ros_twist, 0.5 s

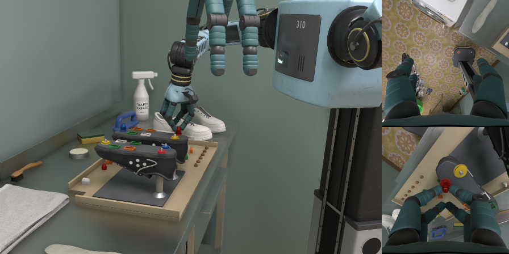R 345 -270 1082, 6 -16 -99, 94 33 0, 10, tips 18 -12 130, 19 14 130, -19 7 130, -19 -6 129. L 429 389 1362, 0 0 -100, 0 -100 0, 112, tips 19 66 131, 19 -66 131, -19 -66 131, -19 66 131. Base. Camera 574 853 1413, -23 -93 -28, -97 23 3

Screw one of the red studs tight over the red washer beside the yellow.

right_twist: {linear: {x: -0.032, y: 0.014, z: 0.000}, angular: {x: 0.00, y: 0.00, z: -2.06}}
right_gripper: {position: 0.000}
right_thumb: {thumb_x: 0.000, thumb_y: 0.000, thumb_z: 0.000}
right_index: {index_x: 0.000, index_y: 0.000, index_z: 0.000}
right_middle: {middle_x: 0.000, middle_y: 0.000, middle_z: 0.000}
right_ring: {ring_x: 0.000, ring_y: 0.000, ring_z: 0.000}
left_twist: {linear: {x: 0.000, y: 0.000, z: 0.000}, angular: {x: 0.00, y: 0.00, z: 0.00}}
left_gripper: {position: 0.112}
left_thumb: {thumb_x: 0.000, thumb_y: 0.000, thumb_z: 0.000}
left_index: {index_x: 0.000, index_y: 0.000, index_z: 0.000}
left_middle: {middle_x: 0.000, middle_y: 0.000, middle_z: 0.000}
left_ring: {ring_x: 0.000, ring_y: 0.000, ring_z: 0.000}
cmd_vel: {linear: {x: 0.000, y: 0.000}, angular: {z: 0.000}}
